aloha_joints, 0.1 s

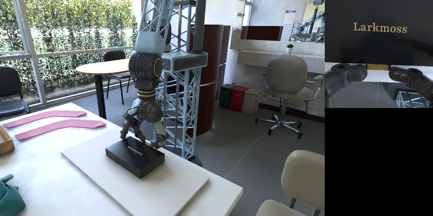R joints -58 47 -17 108 26 29 107, 502 443 46, -1 -1 -100, 11 -99 1, 32, tips 0 -30 158, 30 106 171, 0 25 160, -30 106 171. Torso joints 562. Base. Camera 886 933 438, -63 -68 -38, -74 68 1
[-1.017, 0.825, -0.296, 1.889, 0.460, 0.507, 1.864, 0.21, 0.000, -0.030, 0.158, 0.030, 0.106, 0.171, 0.000, 0.025, 0.160, -0.030, 0.106, 0.171, 0.562, 0.000, 0.000, 0.000]

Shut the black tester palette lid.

[-1.016, 0.826, -0.295, 1.890, 0.461, 0.506, 1.863, 0.22, 0.000, -0.031, 0.158, 0.030, 0.105, 0.171, 0.000, 0.026, 0.160, -0.030, 0.106, 0.171, 0.562, 0.000, 0.000, 0.000]
